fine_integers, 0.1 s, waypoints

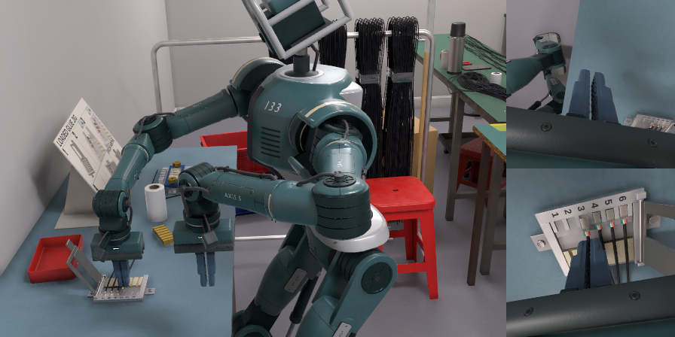R 487 15 811, -2 -8 -100, 96 -29 0, 3. L 339 266 933, -1 0 -100, 96 -30 -1, 5. Base. Camera 542 1271 1598, -27 -88 -39, -95 31 -4
48693,1455,81118,24822,18335,-1046,251,33897,26591,93275,-25227,-18605,28,465,0,0,0

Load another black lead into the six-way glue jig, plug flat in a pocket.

48728,1420,80502,24822,18337,-1052,0,33848,26634,93244,-25293,-18653,65,733,-12,-42,2
